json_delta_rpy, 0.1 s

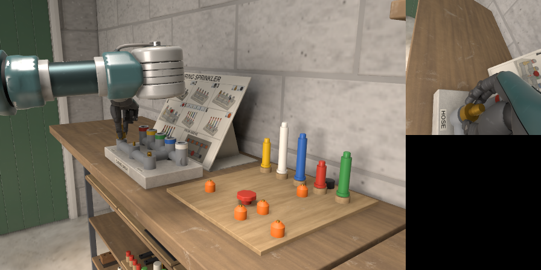R 496 -458 90, 2 1 -100, 96 -27 2, 22, tips 14 29 124, 24 66 126, 6 66 125, -10 43 56, -22 41 51. Base. Camera -563 -398 322, 93 -29 -23, -30 -95 0

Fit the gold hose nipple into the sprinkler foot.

{"arm": {"position": {"x": 0.7, "y": -0.1, "z": 0.3}, "rotation": {"roll": 0.1, "pitch": 0.2, "yaw": -10.4}, "grip": 0.07}}
